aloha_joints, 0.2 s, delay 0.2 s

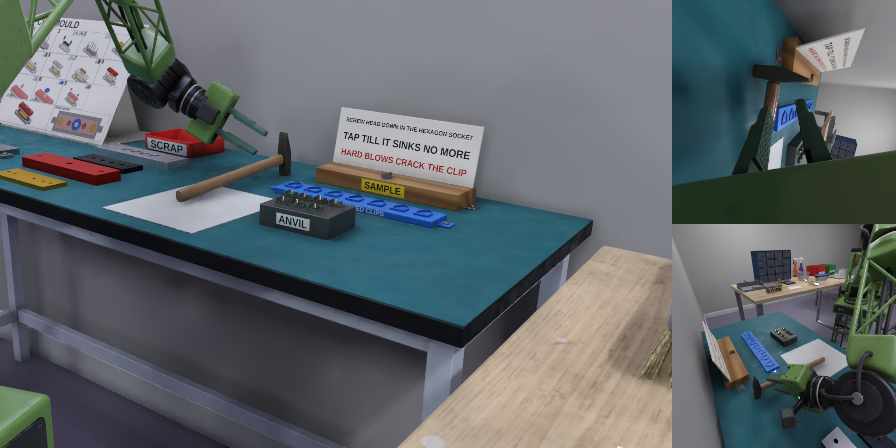R joints -13 60 70 -62 81 30, 1041 17 67, 3 -89 -45, 20 -44 87, 30. Torso joints 555. Camera -248 -463 338, 93 23 -30, 26 -97 5
[-0.234, 1.048, 1.228, -1.084, 1.411, 0.524, 0.29, 0.555]

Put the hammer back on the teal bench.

[-0.220, 1.202, 0.933, -1.006, 1.737, 0.750, 0.29, 0.555]
